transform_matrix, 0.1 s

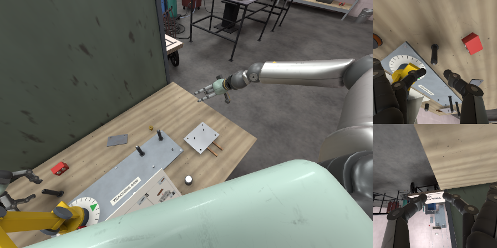R 678 -329 142, 63 24 -74, -34 94 2, 31, tips 0 -26 145, 23 102 129, 0 24 147, -23 102 129. L 372 524 122, -4 -26 -97, 99 -14 0, 36, tips 0 27 145, 23 -103 129, 0 -26 147, -23 -103 129. Base. Camera 123 -19 699, 54 -16 -83, -28 -96 0
right matrix: -0.702 -0.337 0.627 0.678 -0.237 0.941 0.240 -0.329 -0.671 0.020 -0.741 0.142; gripper: 0.031; thumb: 0.000 -0.026 0.145; index: 0.023 0.102 0.129; middle: 0.000 0.024 0.147; ring: -0.023 0.102 0.129
left matrix: 0.134 0.990 -0.040 0.372 0.956 -0.140 -0.259 0.524 -0.262 -0.004 -0.965 0.122; gripper: 0.036; thumb: 0.000 0.027 0.145; index: 0.023 -0.103 0.129; middle: 0.000 -0.026 0.147; ring: -0.023 -0.103 0.129
base: 0.000 0.000 0.000

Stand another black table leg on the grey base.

right matrix: -0.702 -0.337 0.627 0.678 -0.236 0.941 0.241 -0.330 -0.672 0.021 -0.741 0.142; gripper: 0.032; thumb: 0.000 -0.025 0.145; middle: 0.000 0.024 0.146
left matrix: 0.123 0.991 -0.047 0.369 0.957 -0.131 -0.257 0.523 -0.261 -0.013 -0.965 0.114
